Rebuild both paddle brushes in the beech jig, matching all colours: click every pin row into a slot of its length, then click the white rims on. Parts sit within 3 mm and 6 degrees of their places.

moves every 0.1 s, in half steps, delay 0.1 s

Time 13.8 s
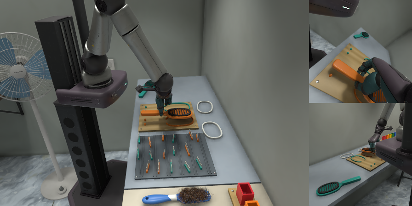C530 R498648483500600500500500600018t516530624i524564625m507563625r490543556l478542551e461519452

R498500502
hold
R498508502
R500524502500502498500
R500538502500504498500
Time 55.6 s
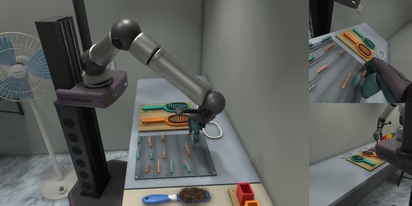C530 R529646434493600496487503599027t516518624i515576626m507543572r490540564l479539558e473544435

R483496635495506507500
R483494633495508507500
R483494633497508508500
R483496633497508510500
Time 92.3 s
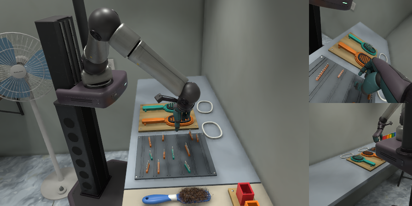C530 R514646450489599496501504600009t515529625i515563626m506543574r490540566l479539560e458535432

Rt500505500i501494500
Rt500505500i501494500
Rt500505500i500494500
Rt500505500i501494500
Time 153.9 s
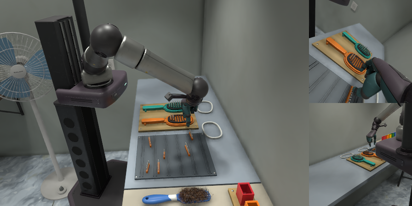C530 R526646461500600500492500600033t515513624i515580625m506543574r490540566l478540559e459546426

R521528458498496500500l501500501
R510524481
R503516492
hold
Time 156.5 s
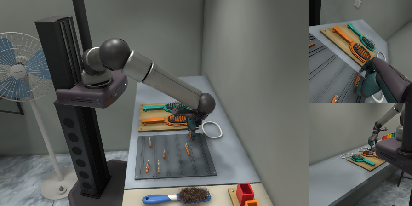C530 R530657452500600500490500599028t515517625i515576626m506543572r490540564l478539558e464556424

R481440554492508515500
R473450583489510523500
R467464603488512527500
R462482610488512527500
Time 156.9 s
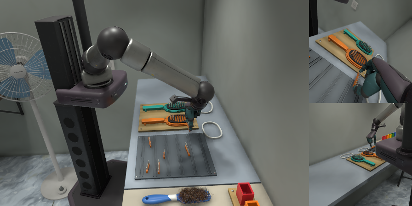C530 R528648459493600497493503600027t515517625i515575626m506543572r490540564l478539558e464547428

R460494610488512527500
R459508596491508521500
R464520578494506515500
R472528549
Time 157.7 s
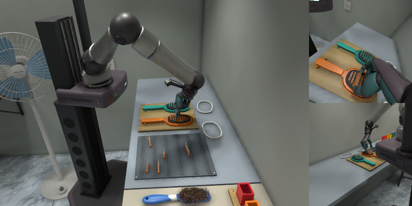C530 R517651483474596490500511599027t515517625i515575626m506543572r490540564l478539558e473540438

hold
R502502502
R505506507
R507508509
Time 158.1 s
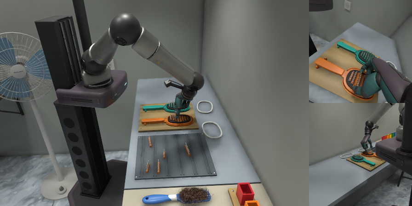C530 R517652483474596490500510599027t515517625i515575626m506543572r490540564l478539558e473541437

R505506509500500498500
R498504502504500484500
R488504496512498471500
R483504492515498460500
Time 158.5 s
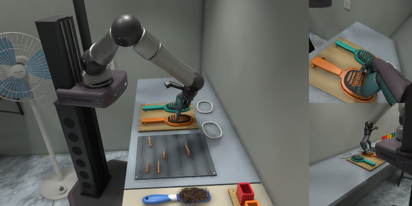C530 R518653484478597491500509600027t515517625i515575626m506543572r490540564l478539558e473542437

R481506491518498458500
R487504494512498469500
hold
hold
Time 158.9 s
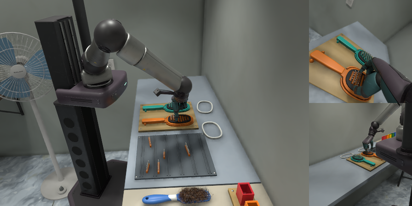C530 R516654483499600500500500600027t515517625i515575626m506543572r490540564l478539558e462543429

hold
hold
R498502502t500504499i500497499
R498504502t501509499i501492499m500500499r500501499l501500499
R498514502t501514497i502487497m500500497r500500497l501501498
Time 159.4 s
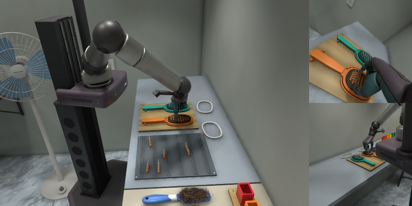C530 R516654483500600500500500600027t515517625i515575625m506543572r490540564l478539558e461544428

R498520500t501516497i502486497
R498518500i501486497m500500497r500500497l501500498
R498514500m500500497r500500497l500500498
Rt501511499i501490499l500500498
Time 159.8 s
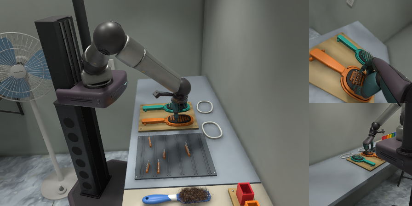C530 R516655483500600500500500600025t515518624i515574625m506543569r490540561l479540556e461545428

Rt501508499i501494500m500500497r500501498l500500498
Ri501493500m500501499l500501499
hold
R498508500t500504500i500496500m500500501r500500501l500500501
R498502500t500501500i500500499r500499500
R498498500t500498500i500502500l500499500
R498494500t500496500i500504500
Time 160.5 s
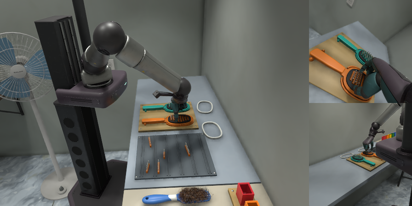C530 R516655483500600500500500600027t515517624i515575625m506544567r490540559l478540554e461545428

R498484500t500498500i500501500
R498466500t500497500i500503500
R486452486t500495500i500506500m500500503r500500502l500500502
R467446461500496500500m500500505l501499504
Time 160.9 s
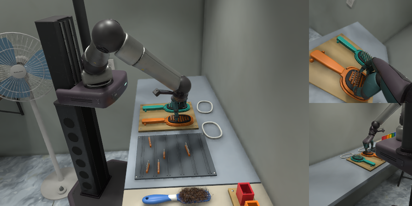C530 R516652483500600500499500600032t515514624i515578625m506544567r490540559l478540554e460543428

R444456434500494500500t500496500m500500506r499501505
R430472414500492500500r500500504l501499504
R421490405500492500500m500500503r500500504l500500502
R420500403500490500500r500500502
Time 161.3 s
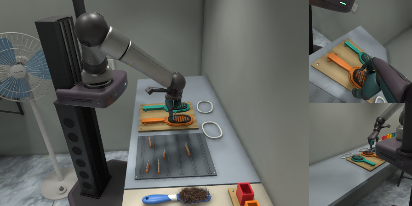C530 R507645472500600500496500600039t515510624i515583625m506544573r490540564l479539558e449537427

R420504403500490500500r500500502l500500501
R420506403500490502500
R425510408500492502500
R432516419500494502500
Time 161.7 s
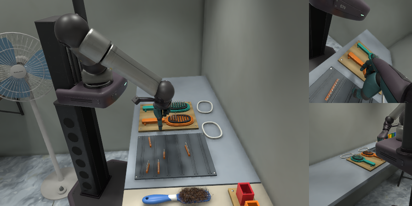C530 R494646456501600500491500600039t515509624i515583625m506544574r490540566l479539560e435537424

R448522437500496500500
R465528461
R482524480
R493516493
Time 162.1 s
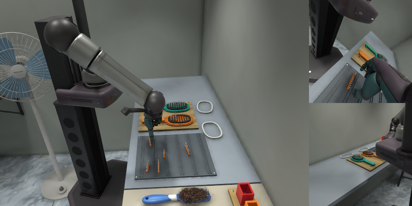C530 R486650445500600501489499599039t515509624i515583625m506544574r490540566l479539560e428539423

hold
hold
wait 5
R500498502
hold
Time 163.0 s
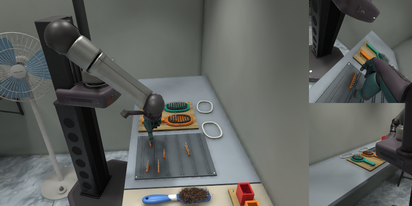C530 R485651445500600500488500599039t515509624i515583625m506544574r490540566l479539560e428540422

hold
R496514501500498500500
R494530501t500501500i500498500
R494538501t500502500i500499500
R496532501
R498520502
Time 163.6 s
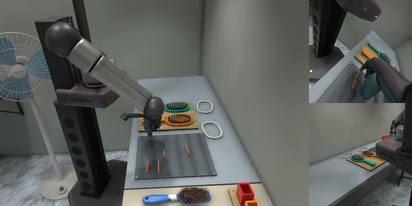C530 R485655445500600500488500599038t515510624i515582625m506544574r490540566l479539560e429543420

hold
hold
Rt500505500i500495500
hold
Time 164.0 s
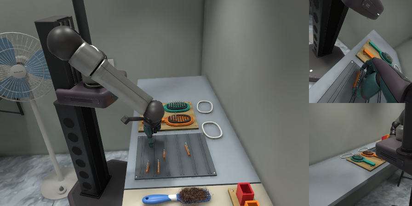C530 R485658445500600500488500599037t515511624i515582625m506544574r490540566l479539560e430544420

Ri500495500
Rt501500500i500498500
Rm500500499r500500499l500501499
Ri500499500m500500498
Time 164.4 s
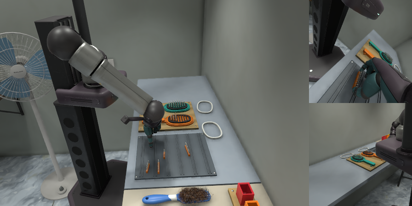C530 R485658445500600500488500599034t515513624i515580625m506544574r490540566l479539560e430544420

Rt499502500r500500498l500501498
hold
hold
R498478502t500502500i500498500
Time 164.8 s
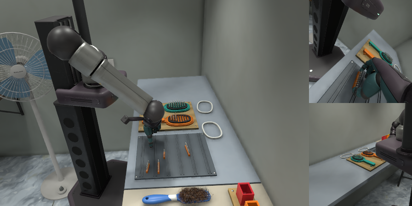C530 R485658445500600500488500599034t515513624i515580625m506544572r490540564l478540558e430544420

R499452504e486470516
R508420513498502504500e490450529
R523404527495504509500e505438539
R548416551492506513500
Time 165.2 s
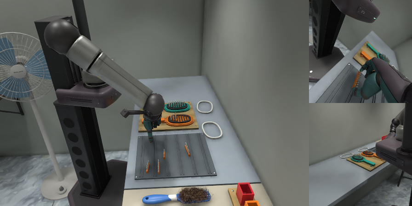C530 R485649446499600500488500599033t515513624i515579625m506544572r490540564l478540558e428540422

R571440576492508517500
R589466594491510519500
R596482599491512519500
R596492601491512519500
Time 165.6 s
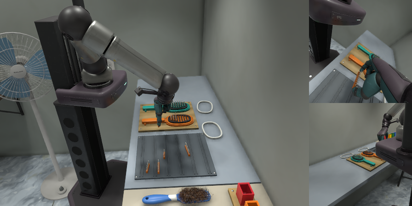C530 R497639457489599495493504600033t515513624i515579625m506544572r490540564l478540558e438532428

R596496601492512517500
R594502601492510517500
R588514598492508515500
R564540579495506509500
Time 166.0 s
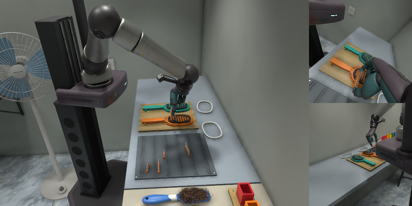C530 R511639472479597491498508600033t515513624i515579625m506544572r490540564l478540558e458533434

R539562553
R515566526
R500556512
R496534503
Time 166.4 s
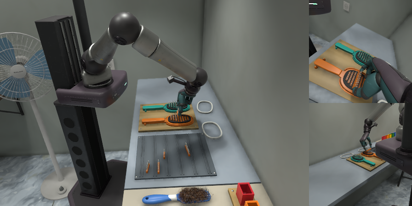C530 R520648483474596490500511599033t515513624i515579625m506544572r490540564l478540558e472540437

R496516501
R498504500500500500500
hold
hold
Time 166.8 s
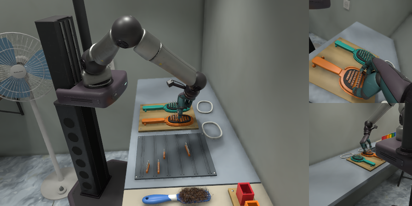C530 R519652483475596490500511599033t515513624i515579625m506544572r490540564l478540558e474543437

hold
hold
hold
R498498498
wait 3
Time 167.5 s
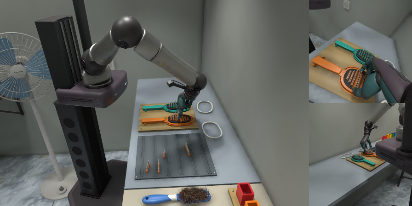C530 R520652483474596490500511599033t515513624i515579625m506544572r490540564l478540558e474543437

hold
R501502504
R505504507
R507506509
R505506507502500496500
R498504502506498485500
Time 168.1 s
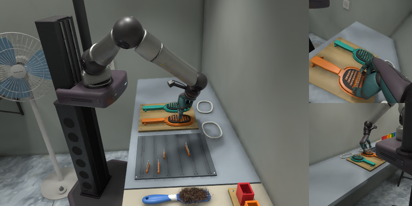C530 R520652484474596490500511599033t515513624i515579625m506544572r490540564l478540558e475543437

R488504498512498471500
R483506494515496462500
R481506493515498460500
R487504494512498469500
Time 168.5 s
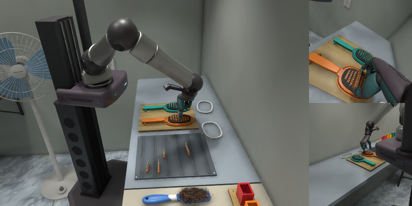C530 R520653484487599495500505600033t515513624i515579625m506544572r490540564l478540558e469544432

R492502497
hold
hold
hold
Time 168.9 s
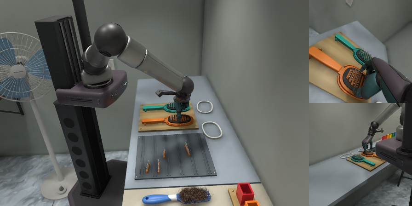C530 R519654483500600500499500600033t515513624i515579625m506544572r490540564l478540558e462546427

Rt501506500i501494500m500500499
R498504502t500511499i501490499m500500497r500501498l501500498
R498512502t501515498i502485498r500500497
R498520500m500500497l501501498
R498518500t501516498i501485498m500500497r500500497l500500498
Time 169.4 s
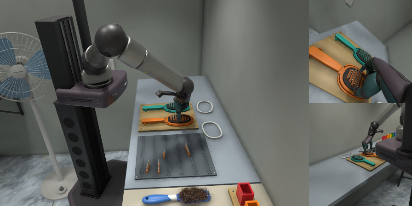C530 R519655483500600500499500600031t515514624i515578625m506544570r490540562l479540556e462546427

Rt501515498m500500497l500500498
Rt501512499i501489499m500500497r500500497l500500498
Rt501508500i501493500r499501498l500501498
hold
Rm500500501r499501501l500500501
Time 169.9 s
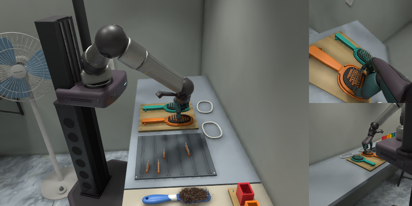C530 R519655483500600500499500600032t514514624i515578625m506544566r490541558l479541553e463547427

R498508500t500504500i500496500m500500501r500500501l500500501
R498502500t500500499i500499500m500500501r501499500
R498498500t500498500i500502500m500500499
R498494500t500496500i500504500m500500499
R498482498t500496500i500504500
R499464496
